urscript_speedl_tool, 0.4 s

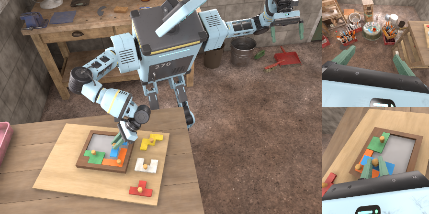R -279 984 675, -69 65 -31, -41 0 91, 19. L 559 707 1058, 1 62 -78, -99 13 9, 110. Base. Camera 1078, -5 74 68, 100 6 0

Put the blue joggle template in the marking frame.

speedl(in_tool([-0.045, 0.009, 0.027, -0.09, 0.01, 0.09]), a=5) # right
rq_move(255) # right
speedl(in_tool([0.000, 0.000, 0.000, 0.00, 0.00, 0.00]), a=5) # left
rq_move(0) # left
set_base([0.000, 0.000, 0.000])
